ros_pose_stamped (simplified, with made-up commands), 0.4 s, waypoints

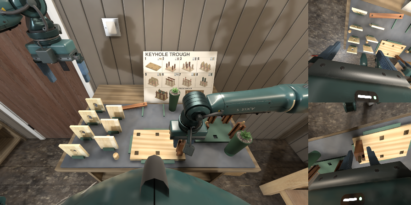R 331 -105 114, 0 1 -100, 0 100 1, 42. L 475 295 311, -1 0 -100, 0 -100 0, 110. Base. Head 0 45. Camera 111 0 556, 71 0 -71, 0 -100 0
right_pose: {position: {x: 0.3313, y: -0.1053, z: 0.1137}, orientation: {x: 0.000, y: -1.000, z: -0.004, w: 0.001}}
right_gripper: {position: 0.0415}
left_pose: {position: {x: 0.4752, y: 0.2949, z: 0.3107}, orientation: {x: 1.000, y: 0.001, z: -0.004, w: 0.000}}
left_gripper: {position: 0.1100}
base: {forward: 0.0000, left: 0.0000, turn_left: 0.000}
head: {pan: 0.002, tilt: 0.785}

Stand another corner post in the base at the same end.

right_pose: {position: {x: 0.3434, y: -0.1219, z: 0.1721}, orientation: {x: 0.000, y: -1.000, z: -0.004, w: 0.001}}
left_pose: {position: {x: 0.4752, y: 0.2948, z: 0.3107}, orientation: {x: 1.000, y: 0.001, z: -0.004, w: 0.000}}
base: {forward: -0.0002, left: 0.0002, turn_left: 0.000}
